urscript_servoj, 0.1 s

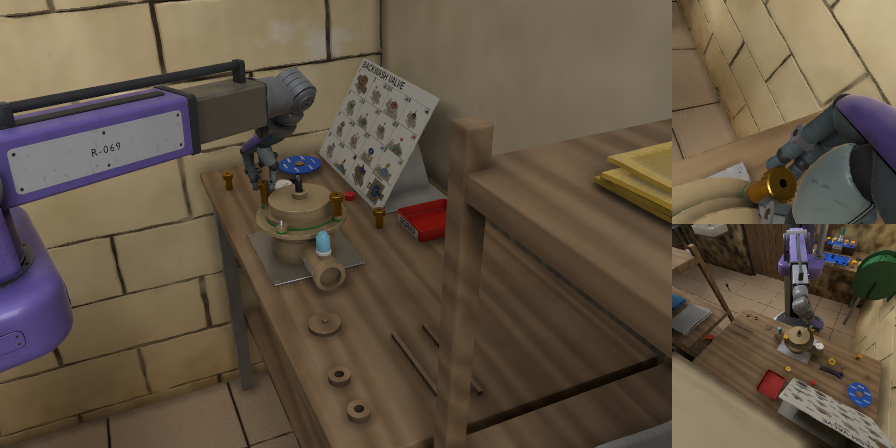R joints -14 86 134 31 -90 -97, 599 228 146, 3 -9 -100, -34 94 -10, 19, tips 14 29 122, 24 63 123, 6 63 123, -8 29 69, -16 30 60. Torso joints 702. Base. Camera 89 -831 694, 48 73 -49, 83 -56 -4
servoj([-0.2423, 1.4987, 0.134, 0.5453, -1.5667, -1.6922])
rq_move(203)
set_thumb([0.014, 0.029, 0.122])
set_index([0.024, 0.063, 0.123])
set_middle([0.006, 0.063, 0.123])
set_ring([-0.008, 0.029, 0.069])
set_little([-0.016, 0.030, 0.060])
set_torso([0.702])
set_base([0.000, 0.000, 0.0000])

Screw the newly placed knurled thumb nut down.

servoj([-0.2408, 1.4916, 0.083, 0.5221, -1.2777, -1.2420])
rq_move(243)
set_thumb([0.018, 0.048, 0.115])
set_index([0.023, 0.053, 0.120])
set_middle([0.006, 0.056, 0.120])
set_ring([-0.008, 0.028, 0.065])
set_little([-0.016, 0.031, 0.059])
set_base([0.000, 0.000, -0.0001])
